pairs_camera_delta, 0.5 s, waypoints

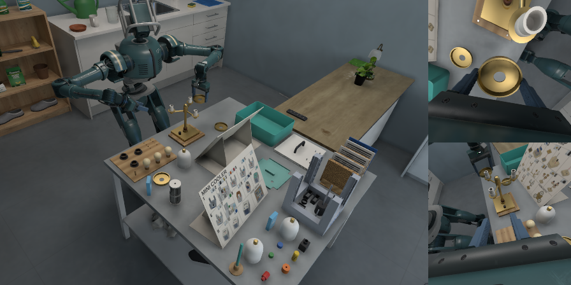R -376 -189 1587, 58 15 80, 63 54 -56, 45. L -91 -288 1925, -8 77 64, -84 -40 37, 86. Base. Camera 1193, 8 -77 -63

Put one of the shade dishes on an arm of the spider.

R: position x=+0 y=+0 z=+0 | L: position x=-25 y=-40 z=-75 rotation rx=+0.2 ry=+0.1 rz=+0.1 grip=-9 | base forward=+0 left=+0 turn_left=+0.0
